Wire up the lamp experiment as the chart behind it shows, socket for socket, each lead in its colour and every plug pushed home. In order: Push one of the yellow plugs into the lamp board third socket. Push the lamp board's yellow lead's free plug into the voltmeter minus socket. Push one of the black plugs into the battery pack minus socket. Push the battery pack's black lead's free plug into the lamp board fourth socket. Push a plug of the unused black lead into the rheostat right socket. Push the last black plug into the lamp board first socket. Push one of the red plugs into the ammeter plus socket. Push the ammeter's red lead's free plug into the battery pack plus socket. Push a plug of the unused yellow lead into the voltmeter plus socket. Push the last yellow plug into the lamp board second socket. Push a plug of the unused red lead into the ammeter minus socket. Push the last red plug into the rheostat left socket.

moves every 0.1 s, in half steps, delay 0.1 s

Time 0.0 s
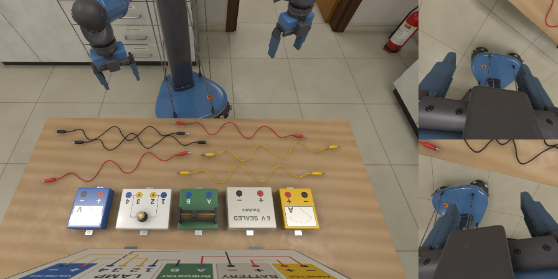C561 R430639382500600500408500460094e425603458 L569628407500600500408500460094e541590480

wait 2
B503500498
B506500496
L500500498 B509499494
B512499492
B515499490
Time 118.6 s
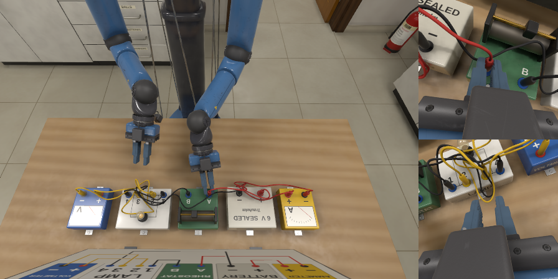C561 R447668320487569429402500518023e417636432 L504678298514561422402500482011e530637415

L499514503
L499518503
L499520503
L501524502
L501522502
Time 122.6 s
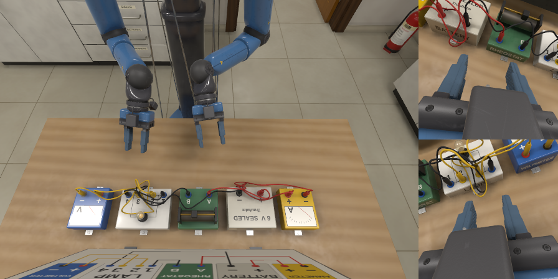C561 R443659329487569429402500518049e413634439 L507657331515558420402500482060e549633439

R493494518
hold
hold
hold
hold
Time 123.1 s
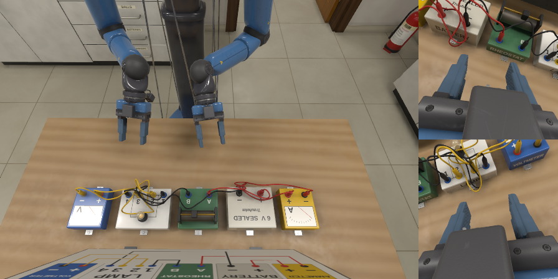C561 R441657334487569429402500518060e410632444 L507657331515558420402500482060e549633439

hold
hold
hold
hold
hold
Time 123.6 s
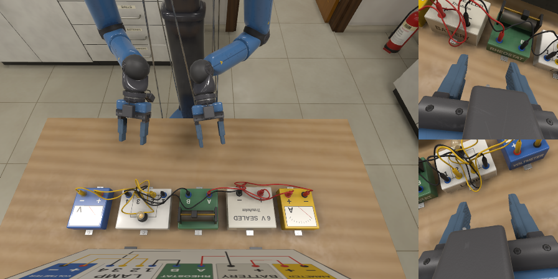C561 R441657334487569429402500518060e410632443 L507657331515558420402500482060e549633439

hold
hold
hold
hold
hold
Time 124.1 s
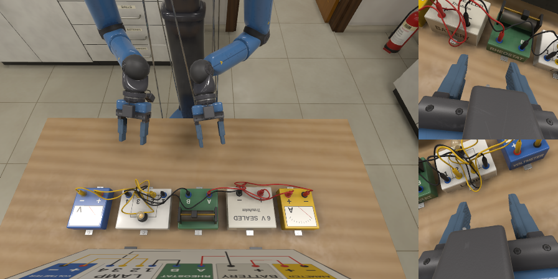C561 R441657334487569429402500518060e410632443 L507657331515558420402500482060e549633439

done
